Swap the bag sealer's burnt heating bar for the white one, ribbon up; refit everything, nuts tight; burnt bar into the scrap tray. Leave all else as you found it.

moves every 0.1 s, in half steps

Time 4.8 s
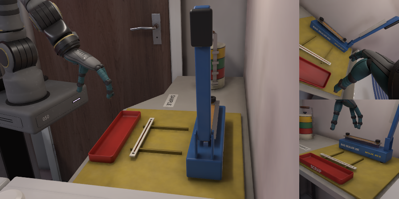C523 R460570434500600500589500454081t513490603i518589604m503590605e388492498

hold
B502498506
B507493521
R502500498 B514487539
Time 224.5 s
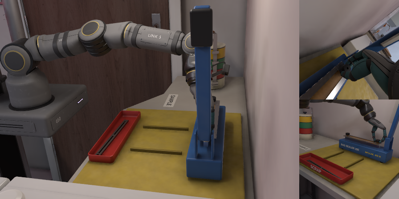C523 R529595421500600500496500400020t514523604i517557605m504555605e457545482

R500498498t502521492i499489496m500493497
Rt503524491i500487496m500492497
Rt503527489i500486495m500491497
R500496498500496500500t502523491i500488496m500493497
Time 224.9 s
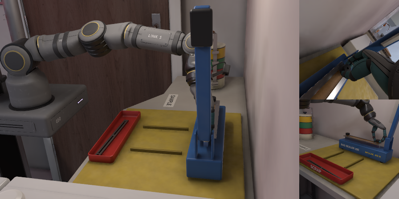C523 R529595421500600500495500400018t514525604i518556604m503554605e457545481

R499496496500472500500t501509498i499495499m500497499
R499496496500440500500t500499500i499501500m500501500
R500496498500408500500t500499500i499502500m501502500e475410546
R498500498502382500500t500499499i500503500m501503500
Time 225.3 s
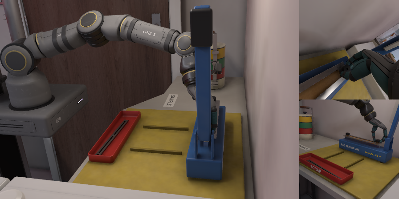C523 R530595420500600501523501403022t515521605i517556604m503555605e456537487

R496504499502368500500t499499499i500503500m500503500
R496502501500360498500t499499499i500503500m500503500
R500498502500358498500t499499500i500501500
R503492504499358496500t499498500i500499500m500502500
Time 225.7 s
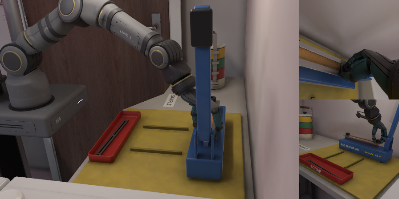C523 R528596420498600500585502448026t514520604i517560604m503559605e446522474

R507490505501362496500t498503500i501498501m500496500
R506490501501368496500t499505499i501499500m501499500
R501492496501416496500t501524493i500488497m501493498
R497496494502494498500t505541478i499475489m501487494
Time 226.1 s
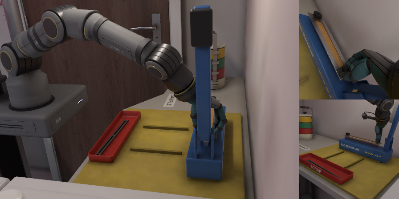C523 R530595421499600499598501519022t515522604i517557604m504556604e441530455

R500498498502568498500t507550464i499468483m500482492
R500500500500614500500
R499500496500636500500t505546466i502469484m501483493e536454630
R499500496500642500500t502542472i500471486m503486494
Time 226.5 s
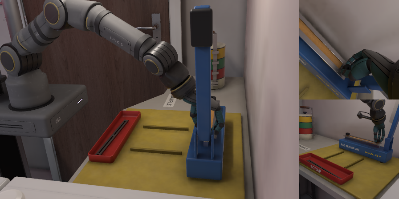C523 R529595421499600501595502469015t517527603i517555604m501553603e442522466

R499498496498644498500t501537478i499475489m503488495
R501496496496644499500t499532484i499479492m501490496
R502496498496638499500t497526488i498484494m500492497
R504496497496624499500t496520493i498489497m500495499
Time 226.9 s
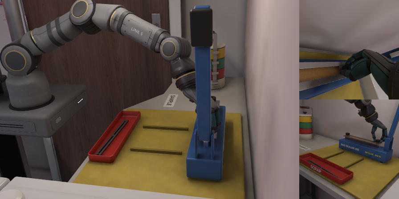C523 R529595421500600502542502409017t516525604i518555604m503554604e454531487

R502496498496596501500t498513496i499494498m501497499
R497498496496534501500t501504499i501498500m500498500
R496498499496470501500t504501499i501501500m500499499
R496498499498416500500t504501499i501502500m500500499
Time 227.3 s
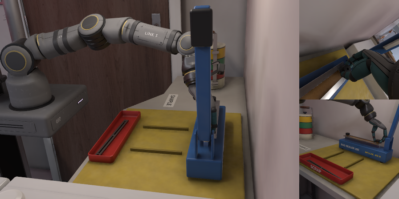C523 R530595420500600501509501400020t513523604i518555604m503555605e456540486

R496500499500384500500t502500499i501503500m500502499
R498502500500368500500i500503500m500503500
R498500500500360500500t498495500i500506500m500506500
R500496502500358498500t497494501i499506501m500504501
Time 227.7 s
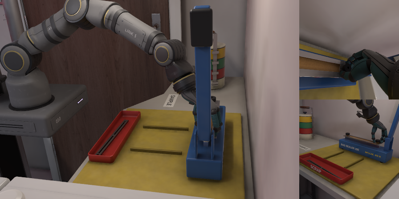C523 R529596420498600501575502434024t516521603i519559604m503558604e448523479

R502492502500358498500t496498501i499502501m500501501
R504490499501362496500t497504501i499498501m500497501
R503492495501372496500
R499494494503432495500t499505500i500495500m500496500
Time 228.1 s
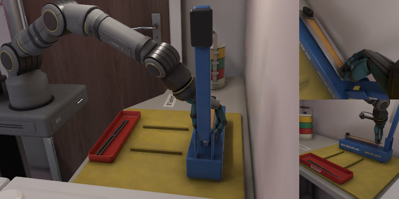C523 R530595421498600499600502500027t513520605i518560605m503558605e441527457

R497498494502510498500t500501500i500495500e499490506
R498500498502580500500t500509498i500496499
R498502500500620500500t502523492i499488496m501494498
R498502498500636500500t503530488i499484494m501492497
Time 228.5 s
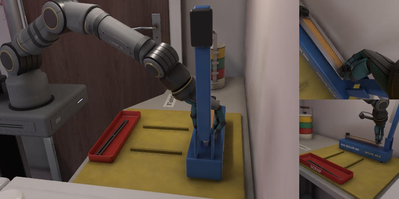C523 R529595421499600500599501484019t512523604i518555605m503555605e442523462

R497500496500642500500m501492496
R499496496498644498500i499483494m500490496
R501494496496644499500t503525490
R501492496494634499500t503523491i499484494m500491497
